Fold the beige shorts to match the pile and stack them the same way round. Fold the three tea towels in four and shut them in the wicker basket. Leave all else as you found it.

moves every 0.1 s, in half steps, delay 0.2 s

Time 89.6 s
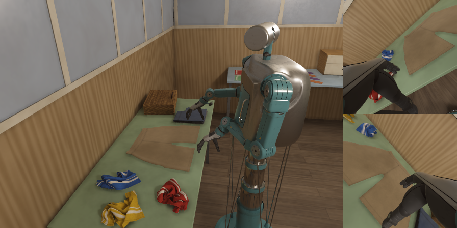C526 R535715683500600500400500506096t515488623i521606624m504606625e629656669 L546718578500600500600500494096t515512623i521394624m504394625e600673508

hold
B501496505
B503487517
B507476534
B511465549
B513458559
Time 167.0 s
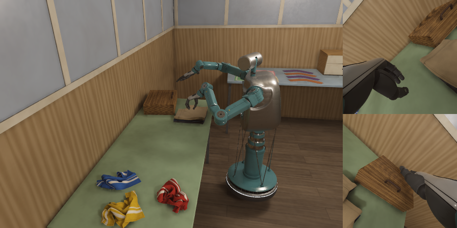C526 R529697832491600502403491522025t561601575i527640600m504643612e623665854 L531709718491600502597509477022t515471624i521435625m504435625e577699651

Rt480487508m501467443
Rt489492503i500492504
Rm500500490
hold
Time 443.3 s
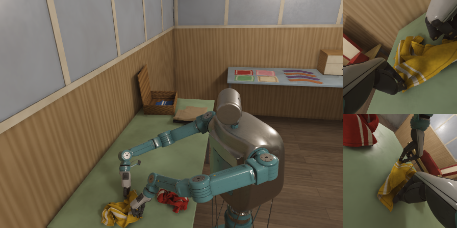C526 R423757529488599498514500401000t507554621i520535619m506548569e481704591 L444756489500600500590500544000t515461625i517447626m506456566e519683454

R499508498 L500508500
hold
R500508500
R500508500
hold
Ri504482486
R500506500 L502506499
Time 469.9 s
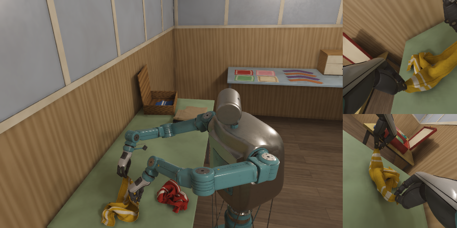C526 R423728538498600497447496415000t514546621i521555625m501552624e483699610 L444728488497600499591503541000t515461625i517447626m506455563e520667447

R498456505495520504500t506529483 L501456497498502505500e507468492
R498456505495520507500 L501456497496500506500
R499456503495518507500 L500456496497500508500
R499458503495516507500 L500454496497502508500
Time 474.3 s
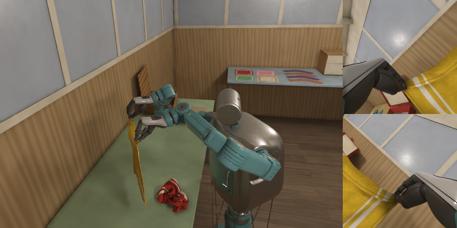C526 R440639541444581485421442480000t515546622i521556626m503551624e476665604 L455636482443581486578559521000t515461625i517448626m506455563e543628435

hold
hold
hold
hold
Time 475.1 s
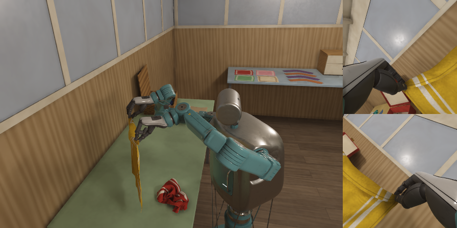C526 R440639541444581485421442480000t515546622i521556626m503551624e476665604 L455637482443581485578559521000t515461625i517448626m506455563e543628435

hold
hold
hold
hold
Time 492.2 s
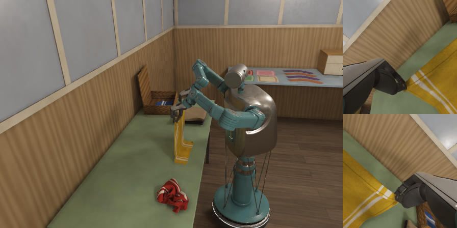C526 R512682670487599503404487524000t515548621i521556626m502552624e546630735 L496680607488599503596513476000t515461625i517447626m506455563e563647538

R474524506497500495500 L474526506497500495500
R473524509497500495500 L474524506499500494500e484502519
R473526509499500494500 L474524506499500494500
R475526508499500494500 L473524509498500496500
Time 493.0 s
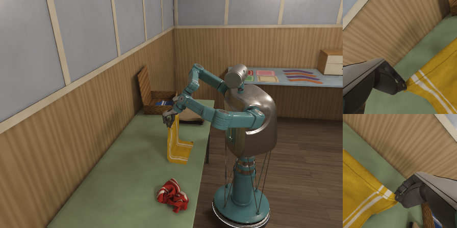C526 R500693673497600501403497524000t515548621i522557626m502552624e542639738 L484691610496600501597504476000t515461625i517447626m506455563e555650546

R475526508498500496500 L472524507499500498500
R475524508 L472524507
R474524506 L475524508
R472524507 L475526508
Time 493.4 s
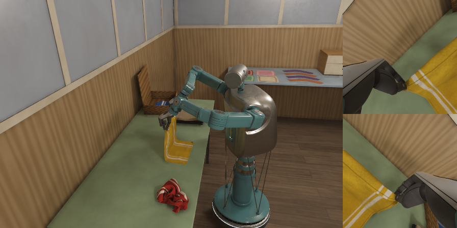C526 R495698674500600500403500524000t515548621i522557626m502552624e540643738 L479697611500600500597501476000t515461625i517447626m506455563e551653550

R473524509 L473526509
R473526509 L472524507
R474524506 L474524506
R474524506 L474524506
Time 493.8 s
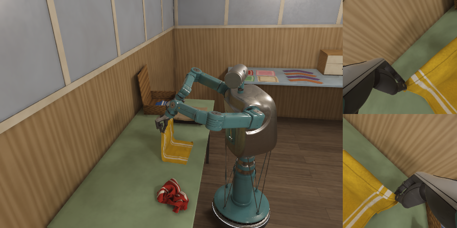C526 R489704676500600500403500524000t515548621i522557626m502552624e539647738 L473702613500600500597500476000t515461625i517447626m506455563e548656554

R474524506 L474526506
R475526508 L472524507
R473524509 L473524509
R475524508 L475524508e489508528
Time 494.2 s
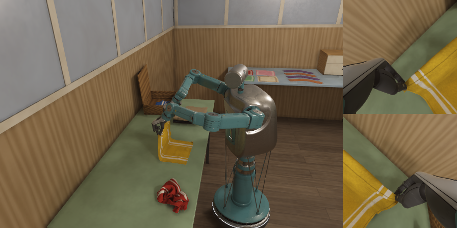C526 R483709677500600500403500524000t515548621i522557626m502552624e537650738 L467707614500600500597500476000t515461625i517447626m506455563e545660559

R478520506 L480520505
R484514503 L486514502
L492508502
hold
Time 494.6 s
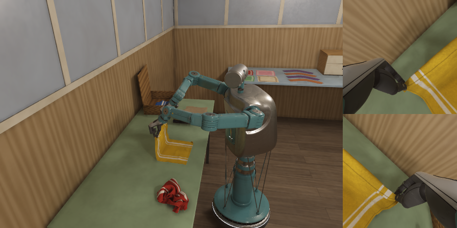C526 R478714679500600500403500524000t515548621i522557626m502552624e536653737 L462712616500600500597500476000t515461625i517447626m506455563e543662564

R500500500
hold
hold
hold
R508504498 L505502497499500498500
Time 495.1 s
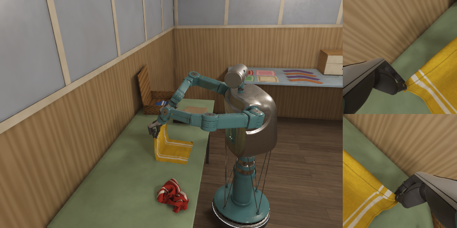C526 R477715679500600500403500524000t515548621i522557626m502552624e536654737 L461713616499600500597501476000t515461625i517447626m506455563e543663565

R513508496499500498500 L512508497
R520512495 L520514495499502498500
R525516492500502496500 L523516493498502496500
R529518491 L525518492
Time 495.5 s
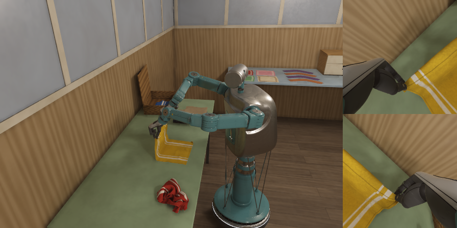C526 R479716678500600499403500524000t515548621i522557626m502552624e536654737 L463714616500600500597500476000t515461625i517447626m506455563e543663564

R529520491 L528520493500502496500
R529518491498500496500 L528520493500502496500
R528518493e500500500 L527518491498502496500
R528518493500502496500 L526518494498500496500
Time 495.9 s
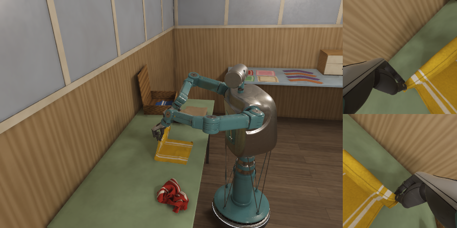C526 R485720676502600500403502525000t515548621i522557626m502552624e535655737 L468718614503600499597497474000t515461625i517447626m506455563e544664560

R527518491500502496500 L525520492500500496500
R527520491499500494500 L525520492499502494500
R527520491498500492500 L527522491498502492500
R527522491498502492500 L525522492496500491500
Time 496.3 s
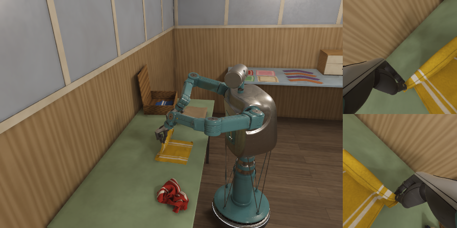C526 R491724675505600499404505526000t515548621i522557626m502552624e535656737 L474723612505600499596494474000t515461625i517447626m506455563e546665555

R525522492497502490500 L525522492496500491500
R523522493497500490500 L523522493497502490500
R523522493496500491500 L525522492497502490500e504500494
R524522491497502490500 L525522492497500490500e504500494
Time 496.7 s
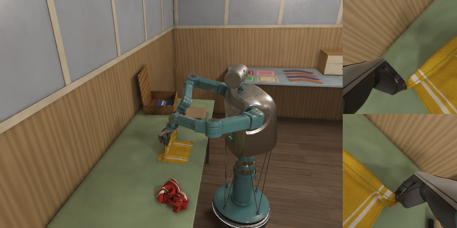C526 R497728673512599497404512527000t515548621i522557626m502552624e534658736 L480727611512599496596488473000t515461625i517447626m506455563e547667553

R525522492497502490500 L523522493497500490500e504502494
R523524493497500490500 L523524493497502490500
R523524493497500490500 L523524493497502490500
R525522492497500490500 L525524492497500490500
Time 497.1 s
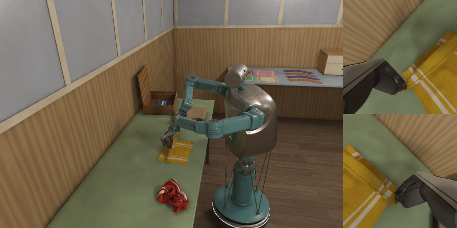C526 R502733671518598495406519527000t515548621i522557626m502552624e534660736 L485732609519598495594481473000t515461625i517447626m506455563e548667552

R525522492497500490500 L524524491497500490500
R523522493497500490500 L523522491497500490500
R523522491497500490500e497504493 L523522493497500490500
R523522491497500490500e497506493 L523524493497500490500
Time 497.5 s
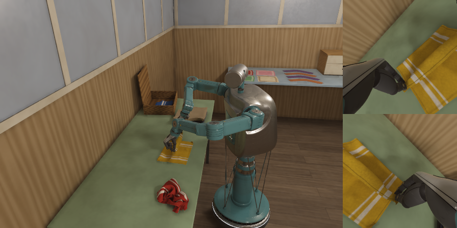C526 R508738670525596493407526527000t515548621i522557626m502552624e533663736 L491737607525596493593474473000t515461625i517447626m506455563e548669550

R523524491496500491500 L523526493497500488500
R523524493496500491500 L523524493495500489500
R523524493497500490500 L523524493496500491500
R523522493497500488500 L523524493497500490500i509540475
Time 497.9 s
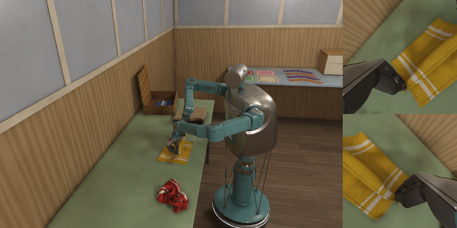C526 R513743668532594491409533526000t515549621i522557626m502552624e533666735 L496742606533594491590466474000t515461625i517447626m506455563e549671550

R523522491497500490500 L523524493497500490500
R517518494498502492500 L518518496498500492500
R513514496499500494500 L513512496499500494500
R506506499498500496500 L507508497
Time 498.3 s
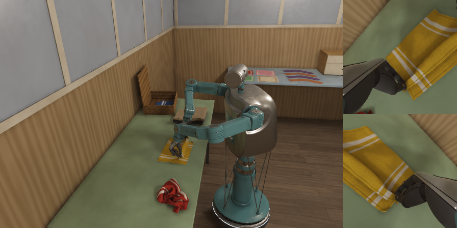C526 R518748666539592489412540525000t515549621i522557626m502552624e532669734 L501747604539591488588459475000t515461625i516447626m506455563e549673549

hold
R500500500
hold
hold
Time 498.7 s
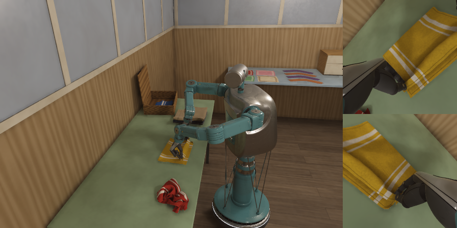C526 R519749666541590488413543525000t515549621i522557626m502552624e532670734 L503748604541590488587457475000t515461625i516447626m506455563e549674549

hold
hold
hold
R499500498
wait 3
Rt504522487i498476488m502492495 Lt505466482i508535479
R503500501t502505497i499490495m501502499 Lt502484493i503516492m500501505
R504500500t500483503i499506499m500513501 L502500499t501507499i500493499m500502508
R506500499t500475504i500512499m501516501 Lt500515500i498482500m500501507
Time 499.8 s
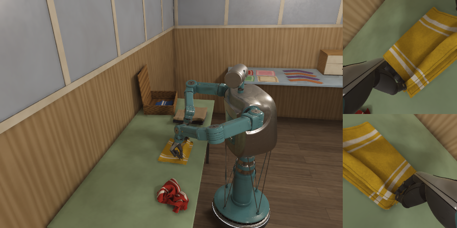C526 R519749666541591488413543525000t515549621i521557626m502552624e532671734 L503748604541591488587457475000t515461625i516447626m506455563e549674549

R505500497t500472504i499512499m502517501 L504500498t501518500i499482499
R505500497t500484502i500509500m502509501 Lt500513501i499486500m500500502
R506500499t500495500i500503500m501503500 L502502499t500505501i500497500m500500502
R506500499m500499500 L503502501m500500502
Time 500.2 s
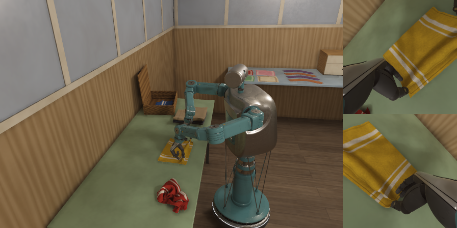C526 R520749666541591488413542525028t515526624i521569625m504569625e532671734 L503748604541590488587457475016t515474624i515431625m506456571e549674549

L504502500t500499500m500500502
R504500498t500501500 Lm500500502
R505500497 L502500499
L502500499
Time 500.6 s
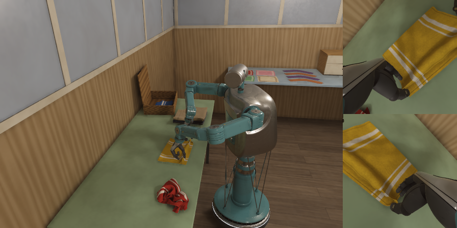C526 R521749665541591488413542525031t515524624i521570625m504570625e532671734 L504749604541591488587457475018t515476625i515430626m506457573e549674548

hold
hold
R500486500502498504500t500496500i500503500m500504500 L500486500500498504500
R500470500502496508500t500491500i500509500m500509500 L503470501502498508500e507478488
R495454498503494512500t500491500m500509500 L504454503503496512500e510470484
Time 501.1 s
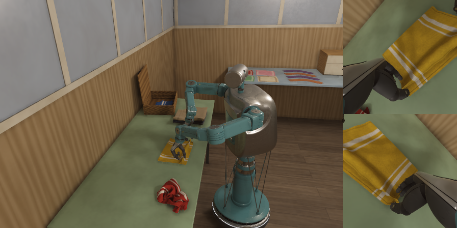C526 R522749665541591488413543525031t515524624i521570625m504569625e532671734 L504749604541590488587457475018t515476624i515430626m507457574e550674548

R488450499504492513500t500493500 L504450505504492513500e513470481
R483464497502482513500m500503500 L504464509502486513500
R479482497499474512500e504480505 L505482511500480509500
R474492497498470510500e504488505 L504492513500478509500
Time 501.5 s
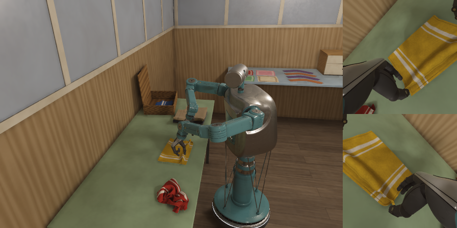C526 R521741665534594492409535522048t515516624i521578625m504578625e532665734 L504740604534594491591465477018t515476624i515430626m507457574e552669545

R471494496498470510500 L506494513500480509500
R470494497498470510500 L507494514500480509500
R470494497498470510500 L506494517500478509500
R468494498498470510500 L508494516500478509500
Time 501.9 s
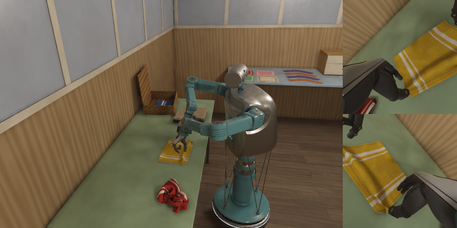C526 R515738664528596497404528502050t515514624i521579625m504579625e533663735 L505738607528596496596472491018t515476624i515430626m507457574e552667545

R467494496497470508500 L508494516500480509500
R469494495497470508500 L507494514498480510500
R469494495498470510500 L508494516498480510500
R468494498498470510500 L508496516500478509500
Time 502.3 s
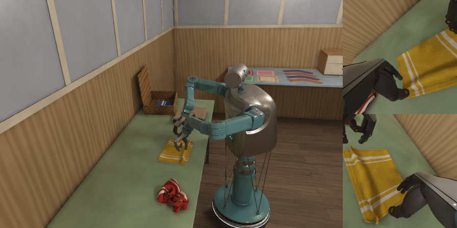C526 R508737664521598502404521480050t515514624i521579625m504579625e534663738 L506736611522598500597478506018t515476624i515430626m507457574e551666547

R468494498498470510500 L508496516499478507500
R471496494498470510500e502496504 L506496517499480507500
R471496494498472510500 L507496519500480509500
R472496491497470508500 L509496518500478509500e487496528
